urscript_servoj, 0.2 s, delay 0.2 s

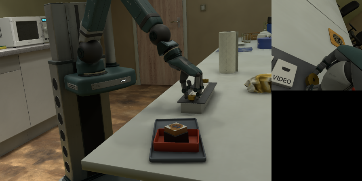R joints -10 21 118 5 0, 582 105 59, 0 0 -100, 99 17 0, 11, tips 13 30 125, 17 66 125, 7 44 70. Torso joints 470. Base. Camera 1216 -565 318, -80 55 -24, 58 81 -8
servoj([-0.1695, 0.3616, 2.0512, 0.0866, 0.0023])
rq_move(227)
set_thumb([0.013, 0.030, 0.125])
set_index([0.017, 0.066, 0.125])
set_middle([0.007, 0.044, 0.070])
set_torso([0.470])
set_base([0.000, 0.000, 0.0000])

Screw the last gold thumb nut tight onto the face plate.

servoj([-0.1691, 0.3617, 2.0508, 0.0876, 0.0023])
rq_move(206)
set_thumb([0.016, 0.024, 0.124])
set_index([0.015, 0.071, 0.125])
set_base([0.000, 0.000, 0.0002])
